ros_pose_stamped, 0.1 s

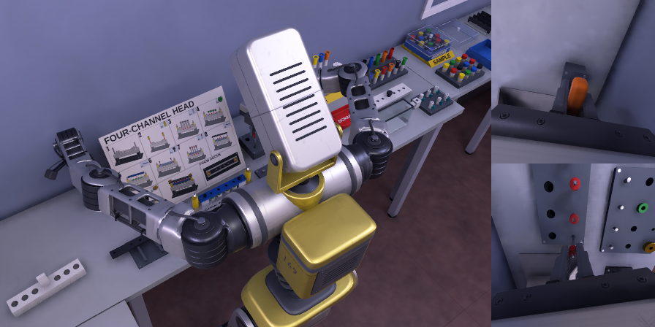R 496 -209 102, 0 0 -100, -96 -29 0, 12. L 593 353 77, 0 0 -100, 100 3 0, 15. Base. Camera -383 428 1216, 54 -37 -76, -53 -84 3
right_pose: {position: {x: 0.4964, y: -0.2090, z: 0.1017}, orientation: {x: -0.802, y: 0.598, z: 0.000, w: 0.000}}
right_gripper: {position: 0.0123}
left_pose: {position: {x: 0.5926, y: 0.3529, z: 0.0769}, orientation: {x: 0.696, y: 0.718, z: 0.000, w: 0.000}}
left_gripper: {position: 0.0151}
base: {forward: 0.0000, left: 0.0000, turn_left: 0.000}

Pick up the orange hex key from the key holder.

right_pose: {position: {x: 0.4965, y: -0.2088, z: 0.1021}, orientation: {x: -0.802, y: 0.598, z: 0.000, w: 0.001}}
right_gripper: {position: 0.0003}
left_pose: {position: {x: 0.5926, y: 0.3529, z: 0.0794}, orientation: {x: 0.696, y: 0.718, z: 0.000, w: 0.001}}
left_gripper: {position: 0.0000}
base: {forward: 0.0001, left: 0.0000, turn_left: 0.000}
